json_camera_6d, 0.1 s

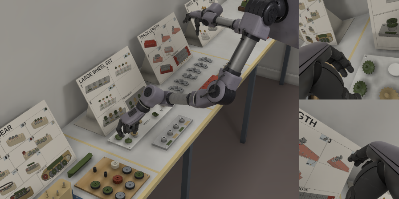R 242 -418 2552, -18 63 75, -55 -70 45, 96, tips 15 -12 123, 26 105 124, 5 106 125, -16 106 122, -40 102 103. L -96 150 1998, -4 85 53, 94 -15 30, 42, tips 15 -18 124, 23 -75 126, 5 -75 125, -11 -40 66, -27 -38 59. Base. Camera 1274, 1 -84 -54
{"right": {"position": [0.242, -0.418, 2.552], "rotation": [-0.812, 0.332, -0.479, -0.554, -0.697, 0.455], "gripper": 0.096, "thumb": [0.015, -0.012, 0.123], "index": [0.026, 0.105, 0.124], "middle": [0.005, 0.106, 0.125], "ring": [-0.016, 0.106, 0.122], "little": [-0.040, 0.102, 0.103]}, "left": {"position": [-0.096, 0.150, 1.998], "rotation": [-0.330, -0.513, 0.792, 0.943, -0.148, 0.298], "gripper": 0.042, "thumb": [0.015, -0.018, 0.124], "index": [0.023, -0.075, 0.126], "middle": [0.005, -0.075, 0.125], "ring": [-0.011, -0.040, 0.066], "little": [-0.027, -0.038, 0.059]}, "base": [0.000, 0.000, 0.000]}

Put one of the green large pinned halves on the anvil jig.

{"right": {"position": [0.242, -0.411, 2.556], "rotation": [-0.812, 0.332, -0.480, -0.554, -0.698, 0.455], "gripper": 0.096, "thumb": [0.015, -0.012, 0.123], "index": [0.026, 0.105, 0.124], "middle": [0.005, 0.106, 0.125], "ring": [-0.016, 0.106, 0.122], "little": [-0.040, 0.102, 0.103]}, "left": {"position": [-0.096, 0.157, 2.002], "rotation": [-0.330, -0.513, 0.792, 0.943, -0.148, 0.298], "gripper": 0.042, "thumb": [0.015, -0.018, 0.124], "index": [0.023, -0.075, 0.126], "middle": [0.005, -0.075, 0.125], "ring": [-0.011, -0.040, 0.067], "little": [-0.027, -0.038, 0.059]}, "base": [0.000, 0.000, 0.000]}
